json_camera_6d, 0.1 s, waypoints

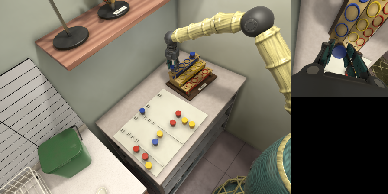R 195 -216 1292, 16 62 77, 81 36 -46, 37. Base. Camera 1123, -16 -61 -77
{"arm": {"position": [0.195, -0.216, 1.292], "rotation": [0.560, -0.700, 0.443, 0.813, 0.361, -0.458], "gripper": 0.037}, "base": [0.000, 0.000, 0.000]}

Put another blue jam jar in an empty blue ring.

{"arm": {"position": [0.261, -0.286, 1.322], "rotation": [0.565, -0.703, 0.432, 0.807, 0.363, -0.465], "gripper": 0.032}, "base": [0.000, 0.000, 0.000]}
